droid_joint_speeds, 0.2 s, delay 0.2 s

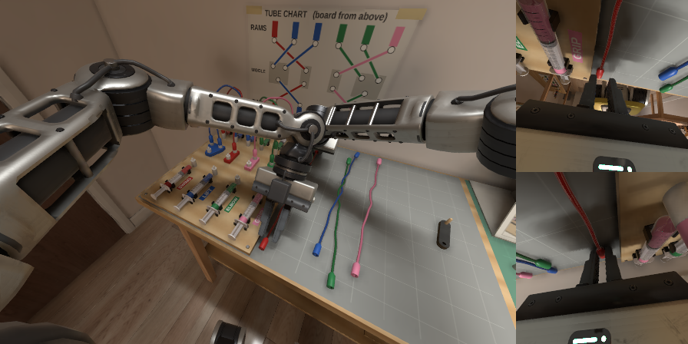R joints 97 4 -120 64 -113 60 -89, 649 -63 16, 61 -18 -77, 29 96 0, 12. L joints 94 13 -104 91 -56 95 59, 313 37 36, -56 16 -82, -27 -96 0, 19. Torso joints 301. Base. Head 13 43. Camera 120 18 379, 71 16 -68, 22 -98 0

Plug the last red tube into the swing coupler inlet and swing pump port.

[0.00, 0.00, 0.00, 0.00, 0.00, 0.00, 0.00, 1.00, -0.06, -0.02, -0.03, -0.04, -0.05, -0.03, -0.03, 0.83, 0.000, 0.000, 0.000, 0.00, 0.00, 0.00]
